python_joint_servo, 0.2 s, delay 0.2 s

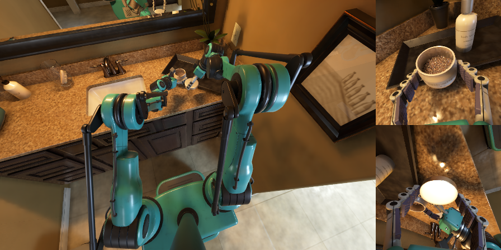R joints 14 27 122 21 77 -60, 633 -240 1024, 30 28 -91, -68 73 0, 85. L joints -20 54 138 39 36 134, 763 -195 964, 63 -63 -46, -71 -70 -1, 81. Torso joints 173. Camera 38 -22 1662, 45 -15 -88, -31 -95 0
right.servo_j([0.248, 0.477, 2.133, 0.362, 1.343, -1.041])
right.gripper.move(0.085)
left.servo_j([-0.356, 0.948, 2.405, 0.682, 0.627, 2.345])
left.gripper.move(0.081)
torso.move(0.173)

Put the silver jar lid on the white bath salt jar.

right.servo_j([0.248, 0.478, 2.133, 0.361, 1.343, -1.040])
right.gripper.move(0.070)
left.servo_j([-0.300, 0.866, 2.605, 0.779, 0.705, 2.220])
left.gripper.move(0.066)
